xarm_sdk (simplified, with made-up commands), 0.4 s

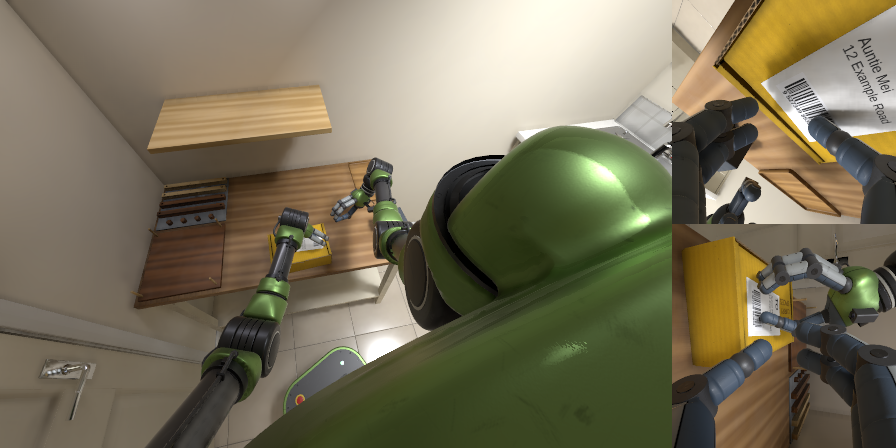R 518 -378 152, 4 95 -30, 7 29 95, 18, tips 0 -18 145, 12 17 147, -12 17 146. L 508 -280 105, -19 -46 -87, 91 25 -33, 38, tips 0 28 144, 12 -28 146, -12 -28 147. Base. Head -37 56. Camera 90 -46 919, 44 -34 -83, -61 -79 0
right.set_servo_cartesian([517.9, -378.3, 151.7, 107.3, -3.2, 176.9])
right.set_gripper_position(121)
right.move_thumb(0.0, -17.9, 144.9)
right.move_index(11.5, 17.3, 147.1)
right.move_middle(-11.5, 16.9, 146.5)
left.set_servo_cartesian([507.6, -279.7, 105.0, -159.1, 21.8, 113.5])
left.set_gripper_position(258)
left.move_thumb(0.0, 27.7, 144.5)
left.move_index(11.5, -27.7, 146.5)
left.move_middle(-11.5, -27.7, 146.6)
base.move(0.0, 0.0, 0.0)
head.move(-37.4, 56.3)

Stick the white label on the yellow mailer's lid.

right.set_servo_cartesian([518.4, -378.2, 151.4, 107.3, -3.2, 176.9])
right.set_gripper_position(123)
right.move_thumb(0.0, -18.6, 144.6)
right.move_index(11.5, 17.4, 147.1)
right.move_middle(-11.5, 16.5, 146.4)
left.set_servo_cartesian([506.7, -277.8, 94.5, -158.7, 21.6, 113.5])
left.set_gripper_position(290)
left.move_thumb(0.0, 32.7, 146.8)
left.move_index(11.5, -27.3, 146.4)
left.move_middle(-11.5, -27.4, 146.6)
base.move(-0.1, -0.1, 0.0)
